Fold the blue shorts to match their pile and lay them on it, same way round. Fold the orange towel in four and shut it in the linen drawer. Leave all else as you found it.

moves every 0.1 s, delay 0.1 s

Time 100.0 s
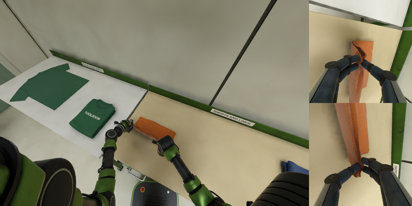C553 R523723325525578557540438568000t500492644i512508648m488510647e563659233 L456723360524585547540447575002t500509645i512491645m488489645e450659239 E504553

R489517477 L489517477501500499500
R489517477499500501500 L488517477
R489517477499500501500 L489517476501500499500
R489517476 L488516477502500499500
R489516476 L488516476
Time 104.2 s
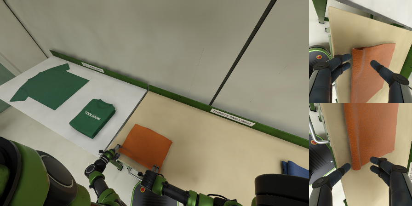C553 R501741283523581554537442572045t500468645i512530647m488530646e571659235 L434741318526583550538444573045t500532645i512469647m488469647e468656233 E504553

R495488489 L495488489
R496488490 L496488490498500501500
R496488491 L496489491498500501500
R497491493 L497490493
R497493495 L497492495
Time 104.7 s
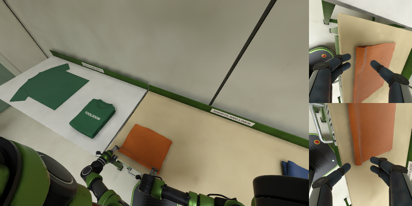C553 R499736279523581554537442572045t500468645i512530647m488530646e572659236 L432736314525585547539447575045t500532645i512469647m488469647e472655232 E504553

L498495497499500500500
R499498499
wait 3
L501500500
hold
hold
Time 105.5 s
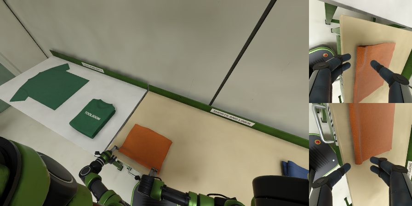C553 R499735279523581554537442572045t500468645i512530647m488530646e572659236 L431735314525585546539448576045t500532645i512469647m488469647e473655232 E504553

hold
B498501501
B491505506
R500500499 B481511512
B471517518
L496499495501500500500 B463521524
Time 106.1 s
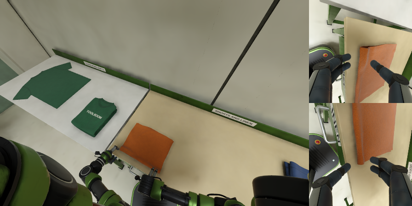C553 R498735277523582553537442573045t500468645i512530647m488530646e569658232 L430735312524586546539448576045t500532645i512469647m488469647e470655227 E504553

B456525528
B450529532
B445531534
B443531536
B443531537
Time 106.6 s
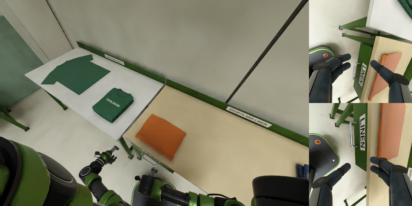C553 R499735278523581553537442572045t500468645i512530647m488530646e570659233 L432735313524585546539448576045t500532645i512469647m488469647e471655228 E504553

B445531536
B447529534
B452527531
B458524527
B466520521
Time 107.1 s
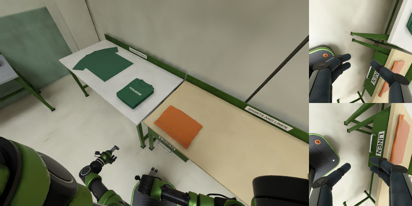C553 R499735279524581554537441572045t500468645i512530647m488530646e571659235 L432735314525585547539447575045t500532645i512469647m488469647e472655231 E504553

B475514516
B485509510
B494504504
hold
hold
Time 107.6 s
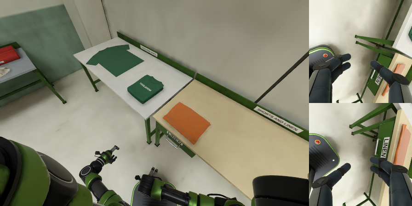C553 R500735279523581554537441572045t500468645i512530647m488530646e573659237 L432735314524585547539447575045t500532645i512469647m488469647e474655233 E504553

hold
hold
hold
hold
R500503499e500503500 L500503499e500503500
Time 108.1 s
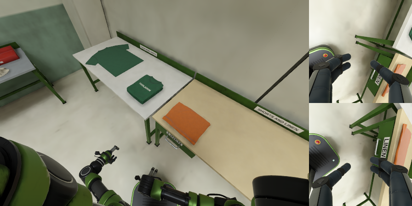C553 R499735279523581554537442572045t500468645i512530647m488530646e572659236 L431735314524585546539448576045t500532645i512469647m488469647e473655232 E504553

R501509500e500509500 L501509500e500509500
R501517500e500517500 L501516500e500517500
R501523500e500523500 L500523500e500523500
R500529500e499526500 L500529500e498526501
R500531500e498526500 L500532500e497527502
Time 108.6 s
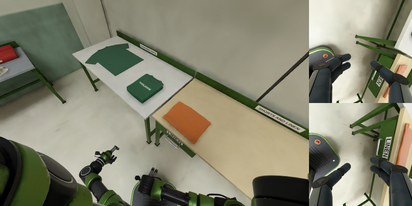C553 R499736278523581553537442572045t500468645i512530647m488530646e572660236 L431736313524585546539448576045t500532645i512469647m488469647e472656232 E504553

R500530499e499526500 L500529499e498526501
R500527499e500526500 L500527499e500526501
R500526499e500526500 L500525499e500526500
R500524500e500526500 L501524500e501526499
R500524500e500526500 L500524500e501526499
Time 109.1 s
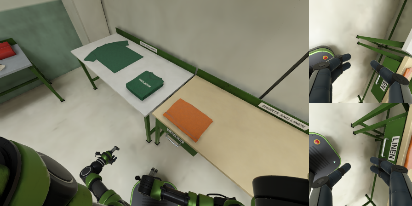C553 R499737278523581554537442572045t500468645i512530647m488530646e572660236 L431737313524585546539448576045t500532645i512469647m488469647e472656232 E504553

R500525500e500526500 L500526500e500526500
R500526499e500526500 L500526499e500526500
R500526499e500526500 L500526499e500526500
R500525499e500526500 L500525500e501526500
R501525500e500526500 L500525500e500526500
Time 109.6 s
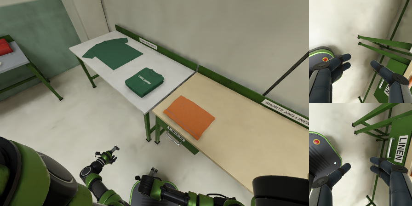C553 R499737278523581554537442572045t500468645i512530647m488530646e572659236 L431737313524585546539448576045t500532645i512469647m488469647e472655232 E504553

R501525500e500526500 L500524500e500526500
R500522500e501526500 L500521499e502525499
R500516499e502522500 L500515499e503522498
L501508499
hold
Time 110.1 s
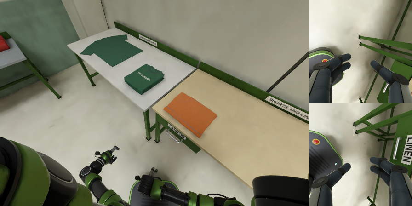C553 R499735278523581554537442572045t500468645i512530647m488530646e572659236 L431735313524585546539448576045t500532645i512469647m488469647e473655232 E504553

L501501500
R500501500 L500501500
hold
hold
hold
R502499504500501499500 L500498503501503501500
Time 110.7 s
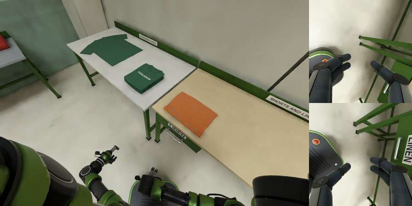C553 R499735279523581554537442572045t500468645i512530647m488530646e572659236 L431735314524585546539448576045t500532645i512469647m488469647e473655232 E504553

R504498510501502498500 L499497507501506502500
R507498517502503497500 L499495513502510504500
R509498522502503496500 L499493517502513505500
R511498527502504495500 L500491521503516506500
R513497530503505494500 L500489524504518507500
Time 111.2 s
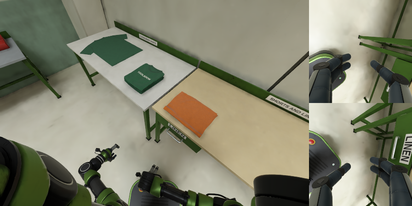C553 R502735285528579554537439570045t500468645i512530647m488530646e569659235 L431733318526585545551448569045t500532645i512469647m488469647e467657233 E504553

R514497532503505494500 L502488526504519507500
R514498532503505494500 L503487527504519507500
R514498531503505494500 L505486528504519507500
R514499531503506494500 L506485528504519507500
R515499530504506493500 L508484528504520507500
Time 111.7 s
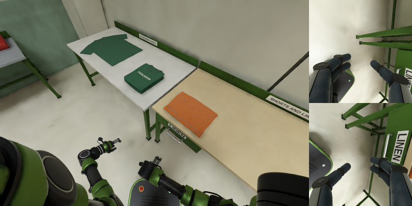C553 R508733299539574554537433565045t500468645i512530647m488530646e564660237 L432728330529586542573452548045t500532645i512469647m488469647e457659239 E504553

R515499530504505493500 L510484528504520507500
R515500529503505494500 L512483528504520507500
R515500529503505494500 L513482528504519506500
R515500527504505496500 L515481528505519506500
R515500527504504497500 L517481527505519506500
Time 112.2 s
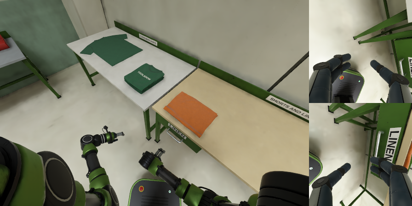C553 R515733312550567554535427559045t500468645i512530647m488530646e557660241 L437721342532587538589459521045t500532645i512469647m488469647e449660248 E504553

R516501526505503498500 L519481527505520507500
R516502526505502499500 L521479526505520507500
R517503526505502500500 L523478526505520506500
R517505526505502500500 L524477526505519506500
R516506525505503500500 L526477525505519506500
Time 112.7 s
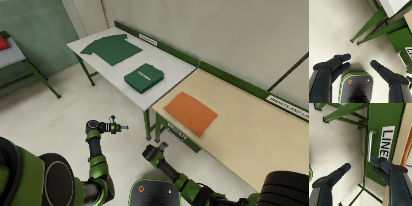C553 R522734324554563556536423552045t500468645i512530647m488530646e555660243 L446713354534588535594467491045t500532645i512469647m488469647e444659259 E504553

R516506525505503500500 L528476524505519506500
R516506524505503500500 L530475523505520506500
R517507524505502500500 L531475523505520506500
R516508522505502500500 L531475521505518506500
R514508519505502500500 L529477518504516505500
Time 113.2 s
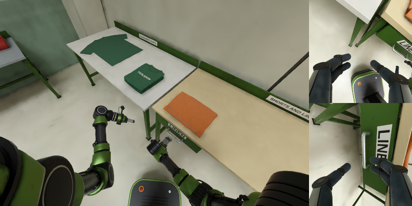C553 R529737335557559558538419545045t500468645i512530647m488530646e553659247 L458702365535588531590478462045t500532645i512469647m488469647e443657271 E504553

R512506515 L524480513503513504500
R509504510503501500500 L519485509503510503500
R505502506 L511491505502506502500
L506495501
hold
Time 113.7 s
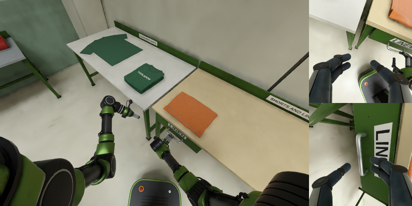C553 R533740340558556559539417540045t500468645i512530647m488530646e552659249 L467696370535589529583485447045t500532645i512469647m488469647e444655277 E504553

hold
hold
R502501501
R504503503
R507506506
R509508508
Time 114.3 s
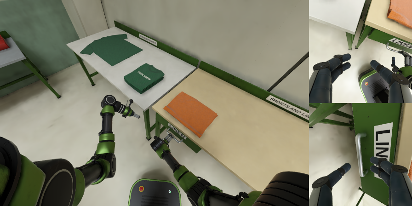C553 R533740341558556559539417540045t500468645i512530647m488530646e551659250 L467696370535589529583485446045t500532645i512469647m488469647e444655277 E504553

R510510510
R511511511
R512511512
R512511512
R512511512
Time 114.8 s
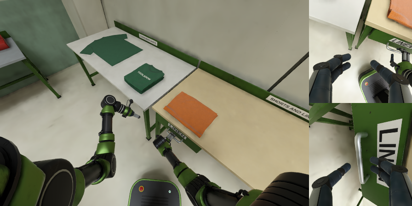C553 R538745346558556559539417540045t500468645i512530647m488530646e550658254 L467696370535589529583485446045t500532645i512469647m488469647e444655277 E504553

R510509510
R509507508
R506505506
R504503503
hold
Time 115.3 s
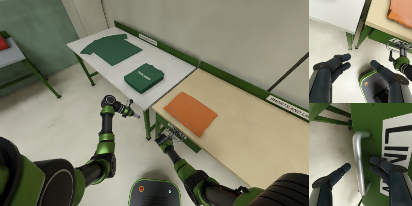C553 R542749350558556560539417540044t500468645i512529646m488529646e549657258 L467696370535589529583485446045t500532645i512469647m488469647e444655277 E504553

hold
Ri500502501m500502501
hold
R501500500
Rt500505500i500496500m500496500
Ri500495500m500495500
Rt500505500i500495500
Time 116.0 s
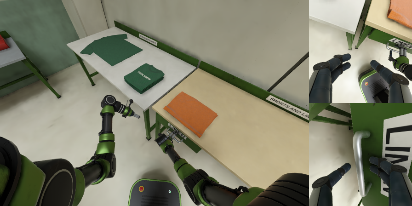C553 R542749351558555560539417540038t500471645i512527647m488527646e549657259 L467696370535589529583485446045t500532645i512469647m488469647e444655277 E504553

Rt500505500i500495500m500495500
Rt500505500i500495500m500495500 L500499499
Rt500505500i500495500
Rt500505500i500495500m500495500
Rt500505500i500495500m500495500
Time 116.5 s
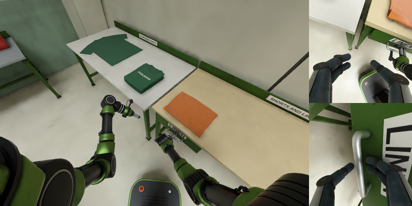C553 R542749351558556559539417540026t500478645i512520647m488521646e549657259 L467696370535589529583485446045t500532645i512469647m488469647e444655277 E504553

Rt500505500i500495500
Rt500505500i500495500m500495500
Rt500505500i500495500m500495500
Rt500505500i500495500m500495500
Rt500505500i500495500m500495500
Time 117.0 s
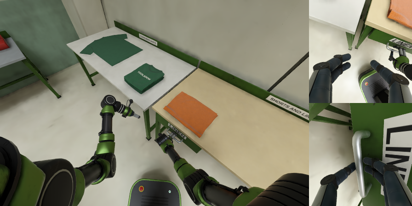C553 R542749351558556559539417540010t500486645i512513647m488514647e549657259 L467696370535589529583485446045t500532645i512469647m488469647e444655277 E504553

Rt500505500i500495500m500495500
Rt500505500i500495500m500495500
Rt500505500i500495500m500495500
Rt500505500i500495500m500495500
Rt500503499i500497499m500498499
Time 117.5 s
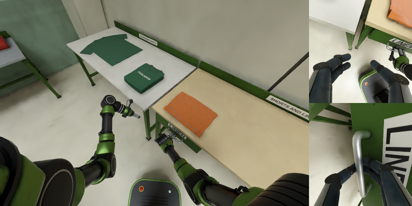C553 R542749351558556559539417540000t500492645i512507647m488507647e549657259 L467696370535589529583485446045t500532645i512469647m488469647e444655277 E504553

Rt500510495i500491496m500492496
Rt500519489i500485492m500485492
Rt500520488i500483491m500484492
Rt500513493i500490495m500490496
Rt500506498i500495498m500496499
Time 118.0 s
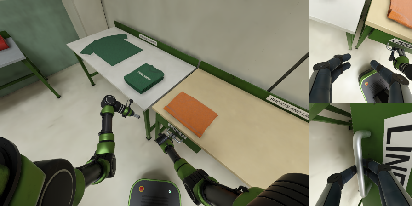C553 R542749351558556559539417540000t500497643i512502645m488502645e549657259 L467696370535589529583485446045t500532645i512469647m488469647e444655277 E504553

Rt500499501i500501501m500502501
Ri500501501
R499499498i500501500
R498500496t500500499
R495500494
R494500492
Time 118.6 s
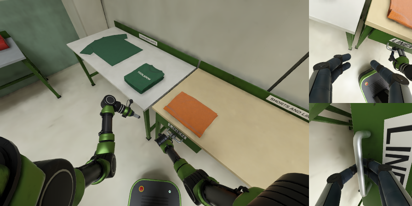C553 R541749349558556559539417540000t500495644i512504646m488504646e549657258 L467696370535589529583485446045t500532645i512469647m488469647e444655277 E504553

R492499490t500501500
R490499488t500505498i500495498m500496498
R486499485t500514493i500486493m500486493
R484498482t500521487i500476487m500477487
R484498482i500476486m500476487
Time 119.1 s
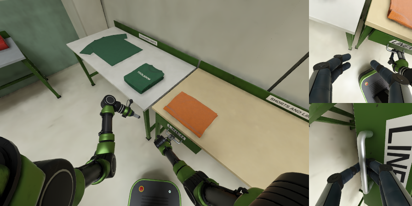C553 R537750345558556559539417540000t500498643i512505646m488505646e548658255 L467696369535589529583485446045t500532645i512469647m488469647e444655276 E504553

R486498484i500479489m500480490
R490498489i500482491m500483492
Rm500483491
hold
Ri500483490
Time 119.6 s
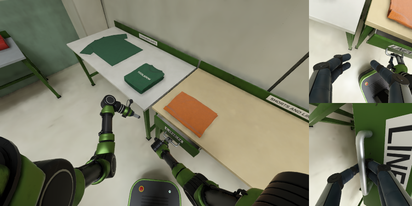C553 R533750342558556559539417540000t500498642i512502646m488503645e548658254 L467696369535589529583485446045t500532645i512469647m488469647e444655277 E504553

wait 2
R496498495
R492498491
R486498485
R481498480
R477498476
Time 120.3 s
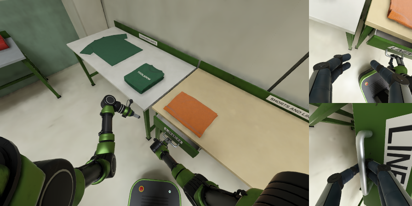C553 R530750338558556559539417540000t500499642i512502646m488503645e548658253 L467696369535589529583485446045t500532645i512469647m488469647e444655277 E504553

R475498474
R474498473
R473498472
R473498472
R473498472
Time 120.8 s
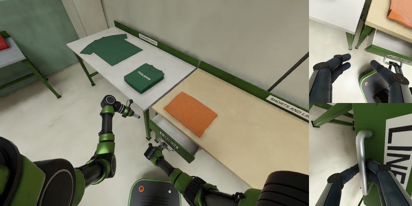C553 R521750329558556559539417540000t500499642i512502646m488503645e547658250 L467696369535589529583485446045t500532645i512469647m488469647e444655277 E504553

R473497472
R473497472
R474498473
R476498476
R480498480
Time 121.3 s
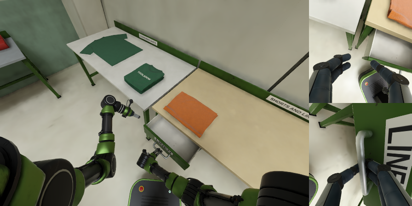C553 R510750318558556559539417540000t500499642i512502645m488503645e544658249 L467696369535589529583485446045t500532645i512469647m488469647e444655277 E504553

R485497485
R490497490
hold
hold
hold
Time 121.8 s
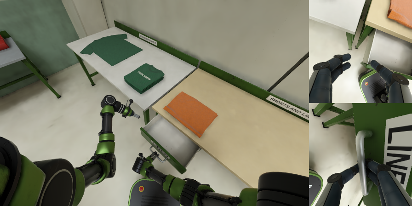C553 R506750313558556559539417540000t500499642i512502645m488502645e543658249 L467696370535589529583485446045t500532645i512469647m488469647e444655277 E504553

hold
R495498495
R491498492
R489498489
R489497489
R491497491
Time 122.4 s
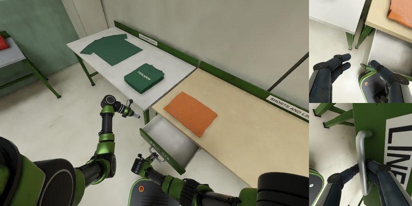C553 R504750311558556559539417540000t500499642i512502645m488502645e541658249 L467696370535589529583485446045t500532645i512469647m488469647e444655277 E504553

hold
hold
hold
hold
R494498495
R491498491
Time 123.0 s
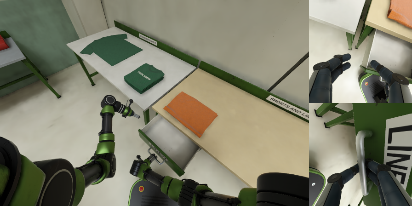C553 R502750309558556559539417540000t500499642i512502645m488502645e541658249 L467696370535589529583485446045t500532645i512469647m488469647e444655277 E504553

R488497489
R488497489
R491497492
hold
hold
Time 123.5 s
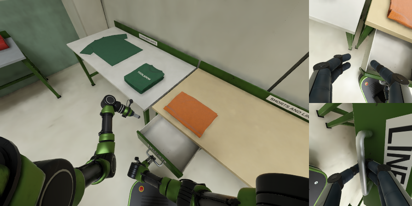C553 R499750306558556559539417540000t500499642i512502645m488502645e539657249 L467696370535589529583485446045t500532645i512469647m488469647e444655277 E504553

hold
R494498495
R491498491
R488497488
R488497488
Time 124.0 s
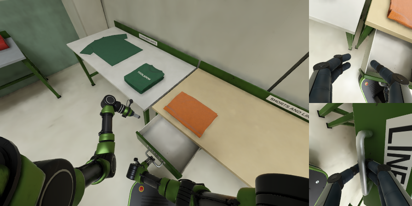C553 R497750304558556559539417540000t500499642i512502645m488502645e538657248 L467696370535589529583485446045t500532645i512469647m488469647e444655277 E504553

R491497491
hold
hold
L501499499
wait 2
R494498495
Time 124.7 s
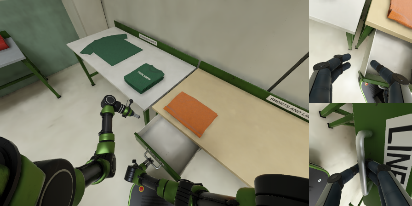C553 R495750302558556559539417540000t500499642i512502645m488502645e537657248 L467696370535589529583485446045t500532645i512469647m488469647e444655277 E504553

R491498492
R488497489
R488497488
R490497491
hold
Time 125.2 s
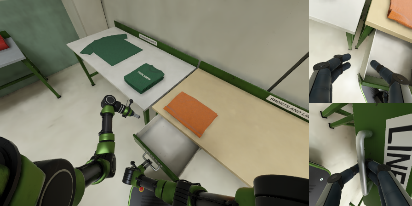C553 R492750299558556559539417540000t500499642i512502645m488502645e534656248 L467696370535589529583485446045t500532645i512469647m488469647e444655277 E504553

hold
hold
R494497495
R491497492
R488497489
R488497489
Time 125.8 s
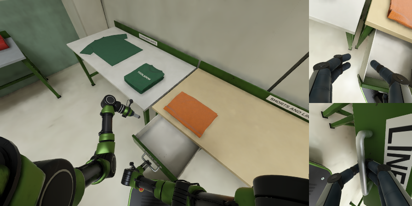C553 R491750297558556559539417540000t500499642i512502645m488502645e532656248 L467696370535589529583485446045t500532645i512469647m488469647e444655277 E504553

R490497491
hold
hold
hold
hold
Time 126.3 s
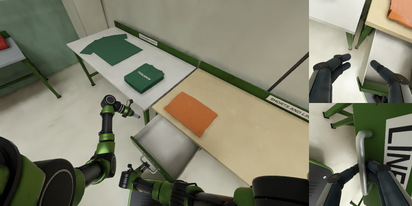C553 R488750295558556559539417540000t500499642i512502645m488502645e531655248 L467696370535589529583485446045t500532645i512469647m488469647e444655277 E504553

R494497495
R490497492
R488497489
R488497489
R490497491
hold
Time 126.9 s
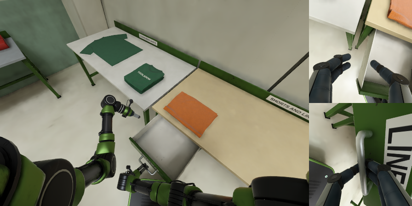C553 R485750292558556559539417540000t500499642i512502645m488502645e528654247 L467696370535589529583485446045t500532645i512469647m488469647e444655277 E504553

hold
hold
hold
R494497495
R490497492
R488497489
